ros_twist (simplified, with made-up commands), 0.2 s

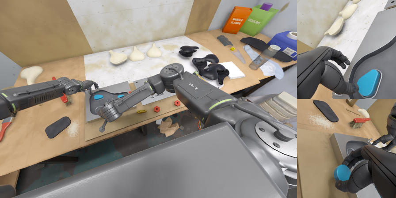R 399 145 76, 0 -1 -100, 75 66 0, 33, tips 13 15 104, 20 61 105, 5 61 105, -8 34 48, -18 35 43. L 620 207 88, 3 -1 -100, -90 44 -4, 44, tips 13 -11 105, 20 -68 106, 5 -68 106, -8 -34 55, -18 -33 50. Camera 119 -20 636, 50 -16 -85, -31 -95 0

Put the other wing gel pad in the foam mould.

right_twist: {linear: {x: 0.221, y: 0.143, z: 0.004}, angular: {x: 0.02, y: -0.03, z: -0.33}}
right_gripper: {position: 0.018}
right_thumb: {thumb_x: -0.002, thumb_y: 0.006, thumb_z: -0.004}
right_index: {index_x: 0.000, index_y: 0.000, index_z: 0.000}
right_middle: {middle_x: 0.000, middle_y: 0.000, middle_z: 0.000}
right_ring: {ring_x: 0.000, ring_y: 0.004, ring_z: -0.005}
right_little: {little_x: 0.000, little_y: 0.000, little_z: 0.000}
left_twist: {linear: {x: 0.109, y: -0.015, z: 0.062}, angular: {x: 0.02, y: 0.10, z: 0.11}}
left_gripper: {position: 0.045}
left_thumb: {thumb_x: 0.000, thumb_y: 0.000, thumb_z: 0.000}
left_index: {index_x: 0.000, index_y: 0.000, index_z: 0.000}
left_middle: {middle_x: 0.000, middle_y: 0.000, middle_z: 0.000}
left_ring: {ring_x: 0.000, ring_y: 0.000, ring_z: 0.000}
left_little: {little_x: 0.000, little_y: 0.000, little_z: 0.000}
